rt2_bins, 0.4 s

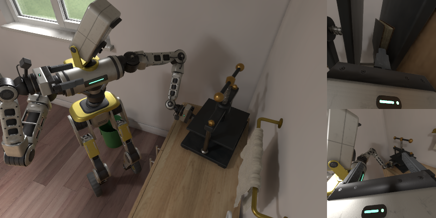R 279 -113 1314, 1 100 -7, 100 -1 1, 110. L 425 453 854, 88 43 -22, -20 -9 -98, 0. Camera 977 -226 1731, -59 43 -68, 58 81 1

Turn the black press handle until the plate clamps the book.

0 128 128 128 128 128 128 0 108 124 133 120 126 136 255
